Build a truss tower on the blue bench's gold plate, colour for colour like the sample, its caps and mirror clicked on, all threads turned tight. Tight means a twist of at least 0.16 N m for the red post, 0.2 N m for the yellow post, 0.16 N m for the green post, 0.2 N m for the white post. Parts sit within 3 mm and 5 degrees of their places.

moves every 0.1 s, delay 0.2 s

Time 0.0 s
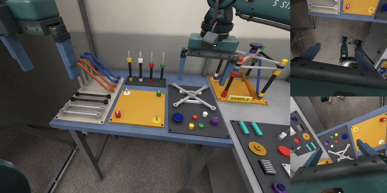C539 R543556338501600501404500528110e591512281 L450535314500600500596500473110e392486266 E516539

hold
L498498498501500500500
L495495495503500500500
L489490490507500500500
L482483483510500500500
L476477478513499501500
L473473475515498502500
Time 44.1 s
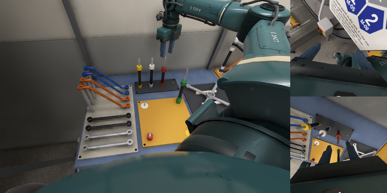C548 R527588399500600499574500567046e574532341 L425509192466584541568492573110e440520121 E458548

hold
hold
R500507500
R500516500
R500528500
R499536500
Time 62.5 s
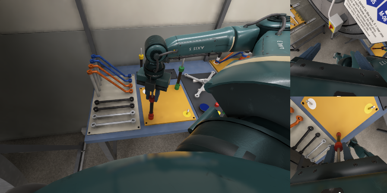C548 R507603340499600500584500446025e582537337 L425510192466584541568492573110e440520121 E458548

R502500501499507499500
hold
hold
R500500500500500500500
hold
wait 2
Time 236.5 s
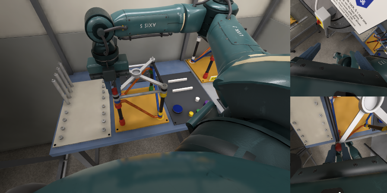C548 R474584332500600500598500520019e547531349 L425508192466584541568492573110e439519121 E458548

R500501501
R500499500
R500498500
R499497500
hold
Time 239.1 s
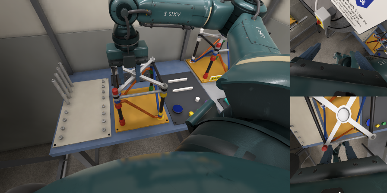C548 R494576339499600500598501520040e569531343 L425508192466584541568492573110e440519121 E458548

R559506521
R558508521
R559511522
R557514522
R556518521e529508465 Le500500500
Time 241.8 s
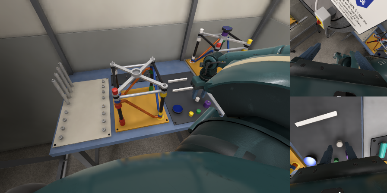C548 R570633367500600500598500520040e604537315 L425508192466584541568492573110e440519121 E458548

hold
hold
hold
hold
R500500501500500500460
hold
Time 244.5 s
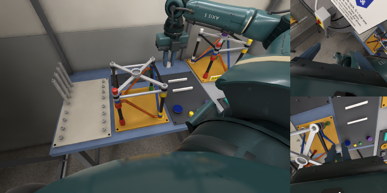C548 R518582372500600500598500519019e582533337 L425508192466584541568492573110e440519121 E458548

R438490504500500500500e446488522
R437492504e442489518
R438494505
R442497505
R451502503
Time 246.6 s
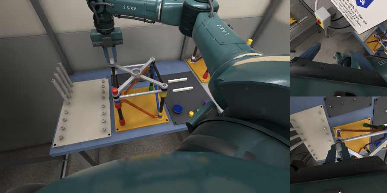C548 R465583377500600500598500519019e535530349 L425508192466584541568492573110e440519121 E458548

R500507500
hold
R500505500
R500502500
R500500500
R500498500
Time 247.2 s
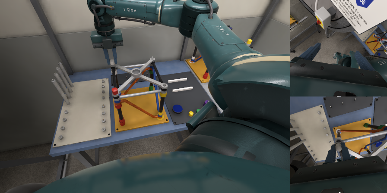C548 R465584377500600501598500519019e535531349 L425508192466584541568492573110e439519121 E458548

hold
hold
R500498500500500500521
hold
hold
R500500500
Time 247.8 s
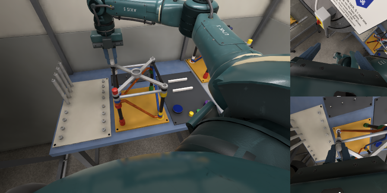C548 R465583376500600501598500519024e535530349 L425508192466584541568492573110e440519121 E458548

hold
hold
R500496500
R501488500
R509483497500502501500
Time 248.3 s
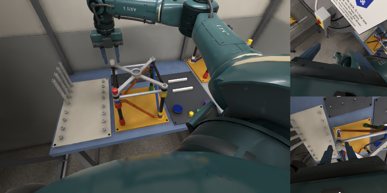C548 R465583377500600500598500519040e535530349 L425508192466584541568492573110e440519121 E458548

R524483493500506500500
R541487489500511500500
R554494486500515500500
R560501484499516500500
R562504483499517500500
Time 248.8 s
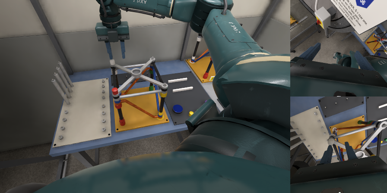C548 R478576373500600501600500508040e552528348 L425508192466584541568492573110e440519121 E458548

R562506482500517500500
R561507482500517499500
R562510482499517499500
R562513483499517499500
R562516483499517499500
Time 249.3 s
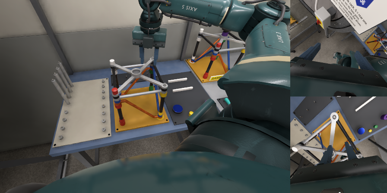C548 R510578364499600501597501477040e584533335 L425508192466584541568492573110e440519121 E458548

R560519483499516500500
R557523484500515500500e539512451 Le499500500
R556528484500515499500
R551534486499514499500
R547542487499513499500
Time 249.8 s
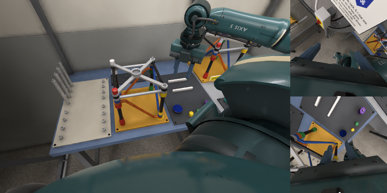C548 R542589354499600501586501449040e607539310 L425508192466584541568492573110e439519121 E458548

R538548490500511500500e512502468
R530554491500509500500e507502479
R520553495500506500500e502502493
R512549497e499501503
R505538499501501500500
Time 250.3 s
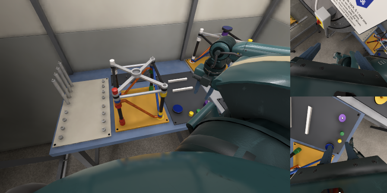C548 R563614348499600499574500432040e613540295 L425508192466584541568492573110e439519121 E458548

R501524499
R500513500
R500505500500500500500
hold
hold
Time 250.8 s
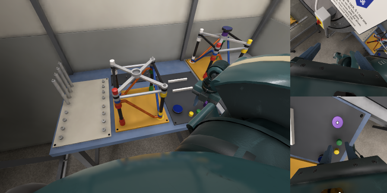C548 R566629348500600500572500431040e612540298 L425508192466584541568492573110e439519121 E458548

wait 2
R500509500
R501517500
R501518499
R501514499
R500509499e497495508
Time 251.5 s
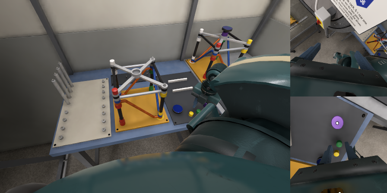C548 R566634347500600500572500431040e611540301 L425508192466584541568492573110e439519121 E458548

R500504500e497495507
hold
hold
hold
R500500500500500500460
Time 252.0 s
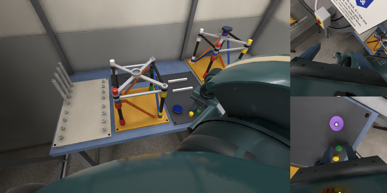C548 R566637347500600500573500431040e610538304 L425508192466584541568492573110e439519121 E458548

hold
hold
hold
hold
hold
R500498500
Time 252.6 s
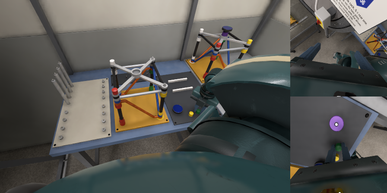C548 R566637347500600500573500431019e610538304 L425508192466584541568492573110e439519121 E458548

R500491500
R498481501
R489468506
R479457513
R470455520499500499500e493504516
R464455524
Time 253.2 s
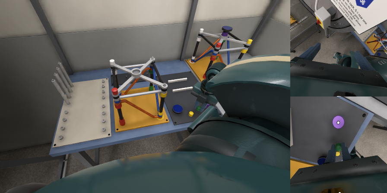C548 R563626349500600500572501431019e611538302 L425508192466584541568492573110e439519121 E458548

R461457527
R460459526
R458459527
R458459527
R459461527
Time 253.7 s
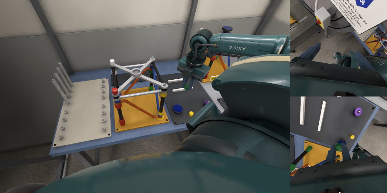C548 R543602363500600499572499431019e600537319 L425508192466584541568492573110e439519121 E458548

R458461528
R458464527
R457467527e459485528
R462478524e461484523
R469488521e467489517
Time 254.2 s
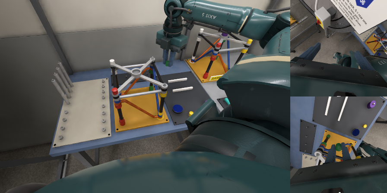C548 R520582378500600499572499431019e580532338 L425508192466584541568492573110e439519121 E458548

R482501513
R492508506500500501500
R498507502
R500503500
R500501500
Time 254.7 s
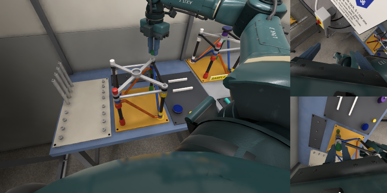C548 R509579385500600499572499431019e571529343 L425508192466584541568492573110e439519121 E458548

R500501500
hold
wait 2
R501501500501500500500
R501503500
R501505500
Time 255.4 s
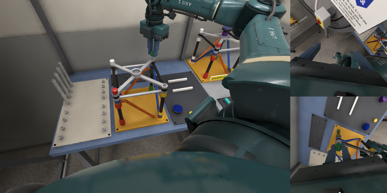C548 R509579385500600499572500431019e571530342 L425508192466584541568492573110e439519121 E458548

R501507501
R500508501
R500508500
R500508500
R500508501
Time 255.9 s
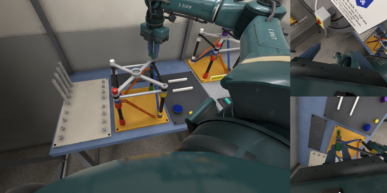C548 R509582386500600500572500431019e571531342 L425508192466584541568492573110e439519121 E458548

R500506501
R501507501
R501504501
R501501501
R501499501
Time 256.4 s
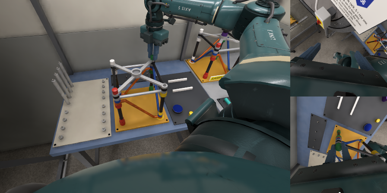C548 R509584386500600500572500431019e571531343 L425508192466584541568491573110e439519122 E458548

R501498501
R501497501
hold
hold
R500500500
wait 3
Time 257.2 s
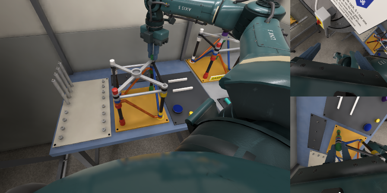C548 R509584385500600500572500431019e571531342 L425508192466584541568492573110e439519121 E458548

R500500500500500500521
hold
hold
hold
hold
hold
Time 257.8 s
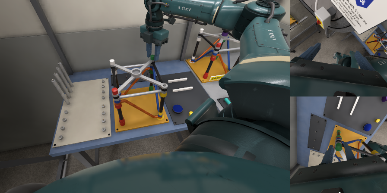C548 R509584385500600500572500431040e571531342 L425508192466584541568492573110e439519121 E458548

R501496500
R501487500
R503479498
R510477492500502500500
R519484484501504500500
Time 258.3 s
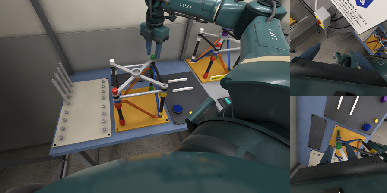C548 R510579385500600500572500431040e572530342 L425508192466584541568492573110e439519121 E458548

R530503474501506499500
R538521468500508499500
R540532467499509500500
R539538467499509500500
R538542467499508500500
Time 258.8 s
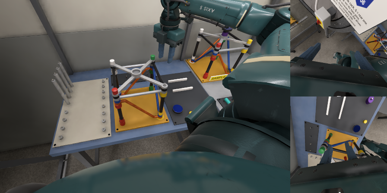C548 R526583371500600501563501423040e589534331 L425508192466584541568492573110e439519121 E458548

R537542469500507500500
R537544469500508500500e529509461 Le501500500
R535544470500508500500e525507462
R533546471500507500500e520503465
R530545474500506500500e514499472
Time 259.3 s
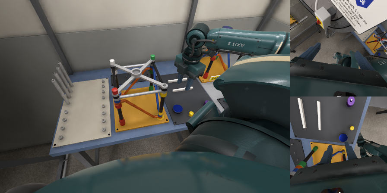C548 R546606354500600501551501414040e606539310 L425508192466584541568492573110e439519121 E458548

R523543480500505500500e508498483
R514536488500503500500e503499494
R507525495
R502515499
R500506500
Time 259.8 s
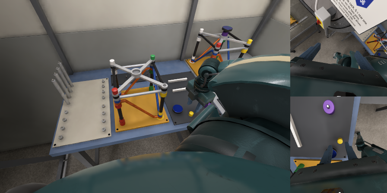C548 R557627345500600501545501411040e610539303 L425508192466584541568492573110e439519121 E458548

R500502500
hold
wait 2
R500509499499501500500
R500518498
R500519498
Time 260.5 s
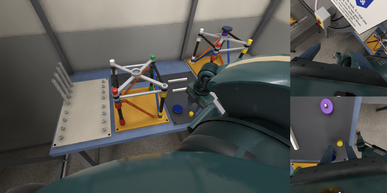C548 R556629345500600501545501411040e609538305 L425508192466584541568492573110e439519121 E458548

R500515498
R499509498
R499503499499500501500e497497506
hold
R500500500
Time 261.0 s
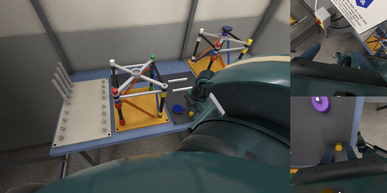C548 R556637344500600500544500410040e607538310 L425508192466584541568492573110e439519121 E458548

hold
hold
R500500500500500500460
hold
hold
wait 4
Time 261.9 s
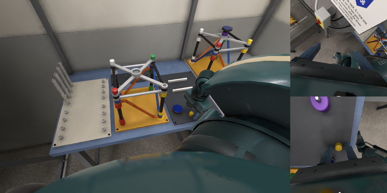C548 R556637344499600499544500410031e607537310 L425508192466584541568492573110e439519121 E458548

hold
hold
hold
R501496500
R501488500
R500474500
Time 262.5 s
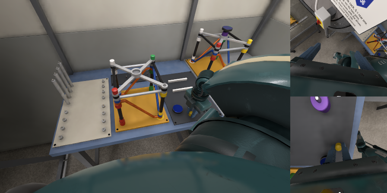C548 R556636344500600499544500410019e607537309 L425508192466584541568492573110e440519121 E458548

R498458500501499499500
R496447499501498499500
R492443499500497499500e508502483
R487441499499496500500e504505492
R482442498499495500500e499505503
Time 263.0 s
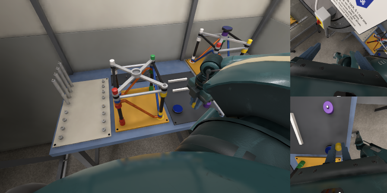C548 R555613344500600501546500411019e612536300 L425508192466584541568492573110e439519121 E458548

R475446497500493499500
R467450497500490499500
R459456497499487500500
R452465497499486500500
R450475497500486500500
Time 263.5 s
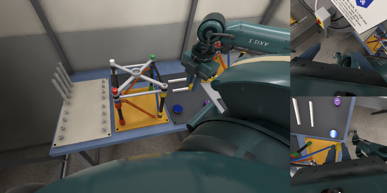C548 R540585343500600500559500419019e607537310 L425508192466584541568492573110e439519121 E458548

R454485497500487500500
R466495497500490501500
R480502498500494501500
R491505499500497501500
R497503500
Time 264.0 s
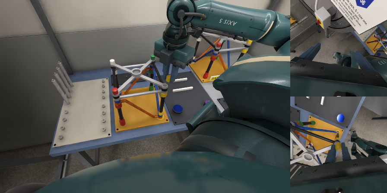C548 R519578341500600500574500433019e593535328 L425508192466584541568492573110e440519121 E458548

hold
hold
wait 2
R499502500
R498504499499500500500
R498506499
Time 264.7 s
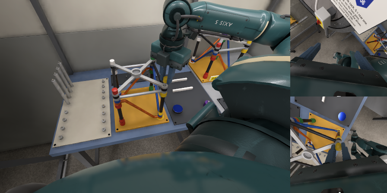C548 R518579341500600500575500434019e592535329 L425508192466584541568492573110e439519121 E458548

R499507500
R500508500
R500508500
R500507500
R500507500
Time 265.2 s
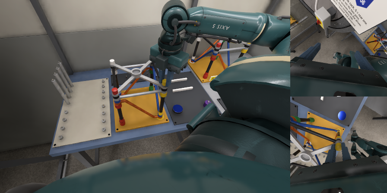C548 R518583341500600499575500434019e592535329 L425508192466584541568492573110e439519121 E458548

R500506501
R500506501
R499504501
R500501501
R500499501
R499497501
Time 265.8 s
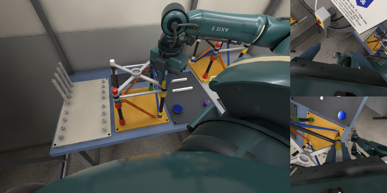C548 R518584341500600499575500434019e592535329 L425508192466584541568492573110e439519121 E458548

hold
hold
R500500500
hold
hold
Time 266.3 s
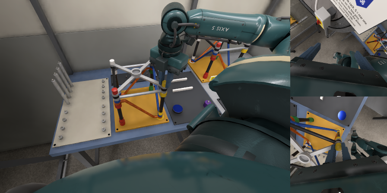C548 R518584341500600499575500434019e592535329 L425508192466584541568492573110e439519121 E458548

hold
R500500500500500500531
hold
hold
hold
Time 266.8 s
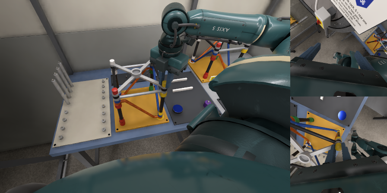C548 R518584341500600500575500434029e592535329 L425508192466584541568492573110e439519121 E458548

hold
hold
R500496500
R500487501
R506484502
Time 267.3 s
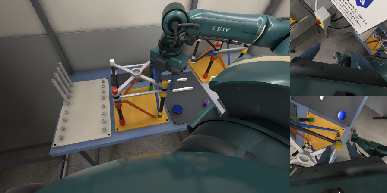C548 R518583341500600499575500434050e592535329 L425508192466584541568492573110e439519121 E458548

R518491505
R532503509501500500500
R545519513
R553530515
R554535515e528502458
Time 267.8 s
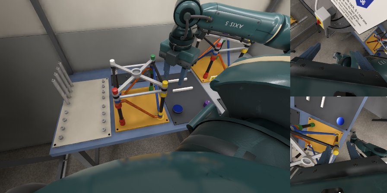C548 R531583345500600500575501434050e601535318 L425508192466584541568492573110e439519121 E458548

R553537515e521501463
R551538515e515499469
R552539515e511497475
R552540515e507497482
R549540515e505498488
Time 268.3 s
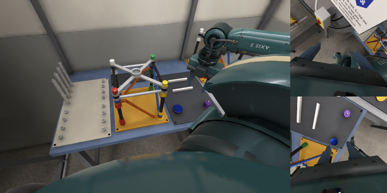C548 R560603353500600500575500434050e612535300 L425508192466584541568492573110e440519121 E458548

R541538513e502500496
R529532509e499501503
R514523505500500500500e498501506
R504514502e498502506
R500507500
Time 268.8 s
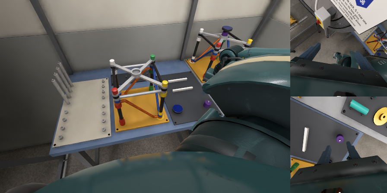C548 R579621358500600500575500434050e612535298 L425508192466584541568492573110e439519121 E458548

R499502500
hold
R499500500
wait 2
R500505500
R501511499
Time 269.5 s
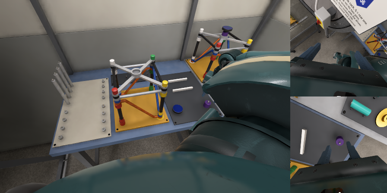C548 R579623358500600500575500434050e612535299 L425508192466584541568492573110e439519121 E458548

R502518499
R502522499
R501518499
R501510500
R500505500
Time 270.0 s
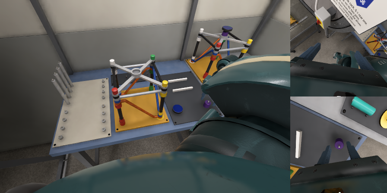C548 R579631357500600500575500434050e610535303 L425508192466584541568492573110e439519121 E458548

hold
hold
R500500500
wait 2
R500500500499500500460
R500500500499500500460
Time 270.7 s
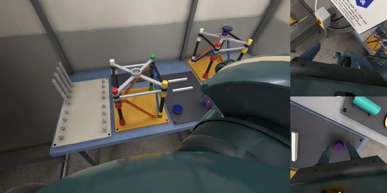C548 R580633357500600500575500434050e610535303 L425508192466584541568492573110e439519121 E458548

R500500500500500501460
R500500500501500501466
hold
hold
R500495500
